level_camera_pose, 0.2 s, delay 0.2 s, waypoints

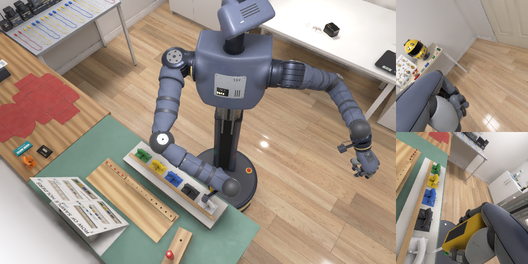R 20 1192 499, -3 100 6, -49 -6 87, 35, tips 16 17 124, 23 67 126, 5 67 126, -12 65 121, -27 85 110. L 624 1101 495, 0 100 0, -53 0 85, 0, tips 21 -44 80, 18 -47 124, 6 -44 74, -10 -40 66, -22 -38 60. Base. Camera 1444, -3 84 55, 100 3 0
R505798375497600506451494587035t500500500i500500500m500500500r500500500l500500500 L656775374500600500447500585000t500500500i500500500m500500500r500500500l500500500 B500500500

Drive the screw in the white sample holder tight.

R504803374497600506441493581021t502544483i497475491m500484493r500495498l500502500 L655775374500600500447500585000t501500500i499498501r500501500
